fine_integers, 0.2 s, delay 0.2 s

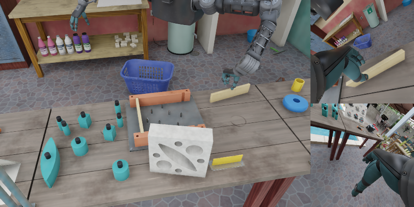R 389 -514 1063, 0 0 -100, 100 0 0, 96, tips 15 -12 123, 21 106 124, 4 106 125, -13 107 122. L 272 532 941, 0 -1 -100, 54 84 -1, 37, tips 15 -21 125, 24 -73 125, 7 -73 125, -10 -40 66. Base. Camera 1333 830 1721, -60 -46 -66, -60 80 -2
38924,-51393,106347,-22210,-22215,-2,9600,1492,-1206,12305,2112,10566,12424,394,10633,12532,-1255,10669,12162,27159,53188,94143,8743,30112,-135,3710,1489,-2095,12455,2398,-7286,12548,666,-7323,12544,-984,-4025,6569,0,0,0

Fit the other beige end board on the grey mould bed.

38951,-51413,106346,-22213,-22218,7,9600,1492,-1201,12307,2112,10562,12425,393,10631,12533,-1256,10666,12164,25559,54105,93320,8935,30082,-121,3704,1500,-2071,12457,2395,-7292,12546,663,-7329,12540,-989,-4087,6519,-7,7,-2
